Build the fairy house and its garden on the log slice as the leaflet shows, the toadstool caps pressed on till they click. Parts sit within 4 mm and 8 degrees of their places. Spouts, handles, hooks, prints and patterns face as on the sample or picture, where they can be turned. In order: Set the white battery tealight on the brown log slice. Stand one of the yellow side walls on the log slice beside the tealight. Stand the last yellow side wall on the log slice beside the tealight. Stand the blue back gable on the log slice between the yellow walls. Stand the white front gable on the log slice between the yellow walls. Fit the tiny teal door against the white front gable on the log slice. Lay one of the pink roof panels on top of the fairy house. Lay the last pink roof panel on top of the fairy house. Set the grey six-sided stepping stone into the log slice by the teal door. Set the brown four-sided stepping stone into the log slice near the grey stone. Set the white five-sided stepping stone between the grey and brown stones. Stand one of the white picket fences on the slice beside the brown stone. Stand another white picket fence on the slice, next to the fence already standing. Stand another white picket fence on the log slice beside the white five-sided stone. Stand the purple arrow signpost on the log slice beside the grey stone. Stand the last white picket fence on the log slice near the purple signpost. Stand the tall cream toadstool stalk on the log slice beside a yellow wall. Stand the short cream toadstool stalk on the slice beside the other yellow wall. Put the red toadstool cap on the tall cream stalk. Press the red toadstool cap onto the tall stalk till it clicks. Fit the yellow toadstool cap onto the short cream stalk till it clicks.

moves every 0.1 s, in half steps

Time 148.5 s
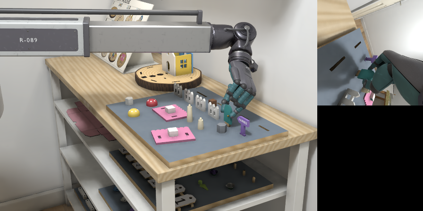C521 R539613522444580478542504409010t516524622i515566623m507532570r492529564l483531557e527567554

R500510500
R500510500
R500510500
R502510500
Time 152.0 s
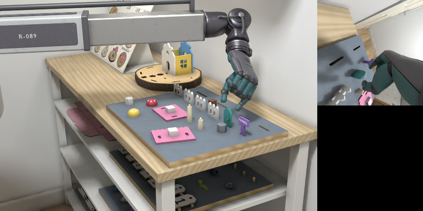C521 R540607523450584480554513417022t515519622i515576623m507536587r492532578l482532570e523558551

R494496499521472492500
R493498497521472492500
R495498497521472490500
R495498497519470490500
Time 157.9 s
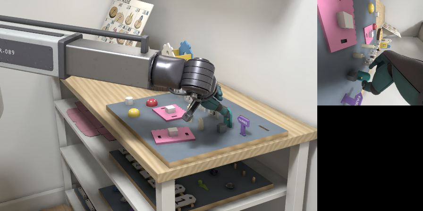C521 R532612520565568532456500590022t515519622i515576623m507536587r492532578l482532570e490571488

R509508504500500500500
hold
hold
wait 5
R509506506498500502500
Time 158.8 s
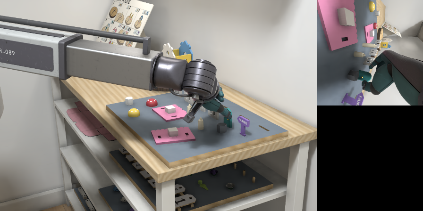C521 R533613520565568532456500590022t515519622i515576623m507536587r492532578l482532570e491572488

R516512511
R516514511
R512512508500500502500
R509508504
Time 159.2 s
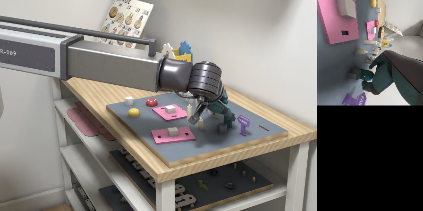C521 R536615522565569532456500590022t515519622i515576623m507536587r492532578l482532570e494574490

R507506503
hold
R502502502
hold
hold
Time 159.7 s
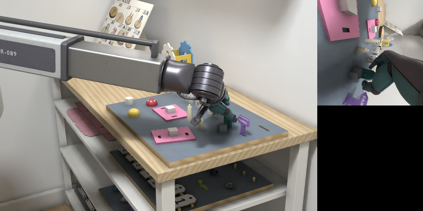C521 R537616523564570532456499590022t515519622i515576623m507536587r492532578l482532570e495575490

Rt500501500
Rt500505500i500496500
Rt500508500i500493500
Rt500510500i500490500
Rt500510501i501491500
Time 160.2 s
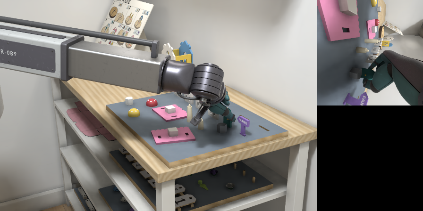C521 R537616523564570532456499590012t515526622i515570623m507536587r492532578l482532570e495575490

Rt500501500i500501500
Rt501506497i501495499m500499498r500499497l501499499
Rt502512495i502489498m500498496r500499496l501499496
Rt502513495i502486497m500498496r500499496l502499496
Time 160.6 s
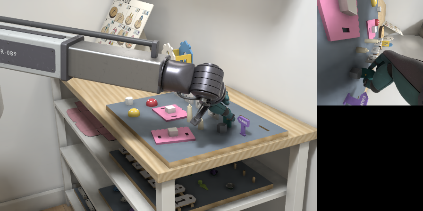C521 R537616523564570532456499590010t515527621i516570623m507535585r492531576l482532568e495575490

Rt502514496i502484497m500498496r500499496l502499496
Rt501514496m500498496r500499496l501500496
Rm500498496r500499496l501499496
Rm500499496r500499496l501499496
Rm500499496r500499496l501500496
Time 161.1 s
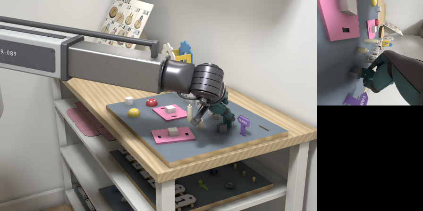C521 R537616523564570532456499590008t515527621i516569623m507532579r492530571l484530562e495575490

R500498500m500499496r500499496
R500494500m500499496r500499496l500500498
R500492502m500500496r500500496l500500498
R500492502
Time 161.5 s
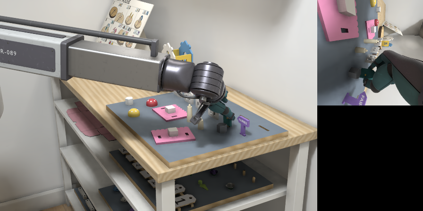C521 R537615523564570532456499590008t515527621i516569623m507531574r492529567l483530558e495574490

hold
Rt502515496m500501498r500500497
hold
hold
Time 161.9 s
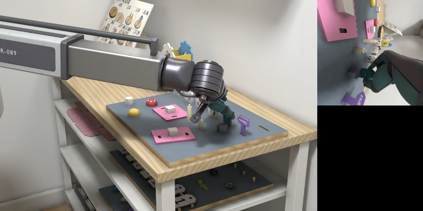C521 R536615523564570532456499590008t515527622i516569623m507532571r492529565l483531557e495573490

R497486505
R488472512
R467472529
R444478547
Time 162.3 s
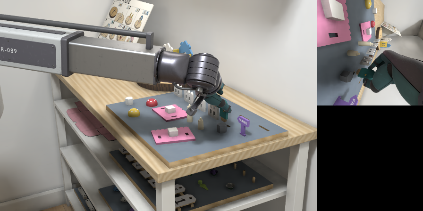C521 R534611525564570532456499590009t515527622i516569623m507533571r492529564l483531556e491570493

R431484558
R430486562
R433488566
R434490569
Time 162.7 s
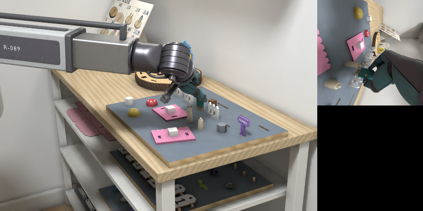C521 R517607539564570532456500590009t515527622i516569623m507533571r492529564l483531556e475566505

R436490571
R443492574
R450492579
R457492583
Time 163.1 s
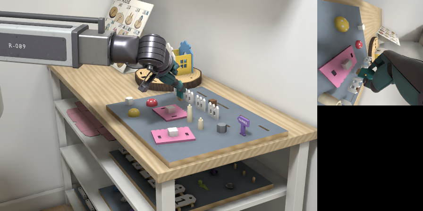C521 R504605555564570531456500590009t515527622i516569623m507533571r492529564l483531556e462565519

R464494588
R472494591
R481494593502498500500
R485496594
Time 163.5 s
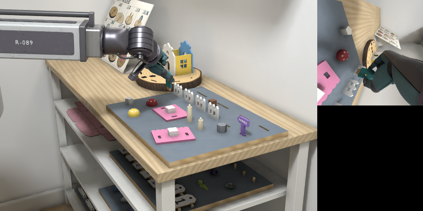C521 R497603576564570532456500590009t515527622i516569623m507533571r492529564l483531556e455563535

R487496594
R488496596
R490498596
R490500596500498502500
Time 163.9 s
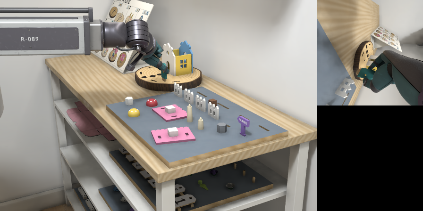C521 R494602597564570532456500590009t515527622i516569623m507533571r492529564l483531556e452563552

R487500594
R487500594502498500500
R491500595
R498502596
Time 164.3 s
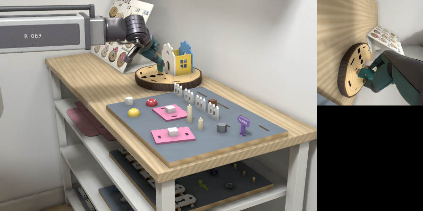C521 R491602618564570532455500589009t515527622i516569623m507533571r492529564l483531556e450562569

R508504594
R515508591
R522518573
R523528549
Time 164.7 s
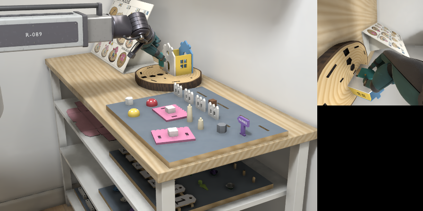C521 R493604637564570532455500589009t515527622i516569623m507533571r492529564l483531556e454564585

R519526525
R514516510
R506508501
hold
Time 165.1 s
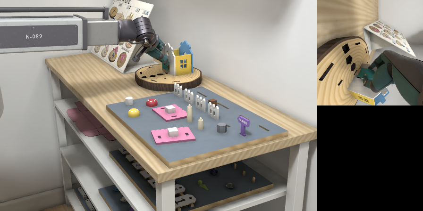C521 R495608641564570533455500589009t515527622i516569623m507533571r492529564l483531556e457568589

hold
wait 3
R504500497
hold
hold
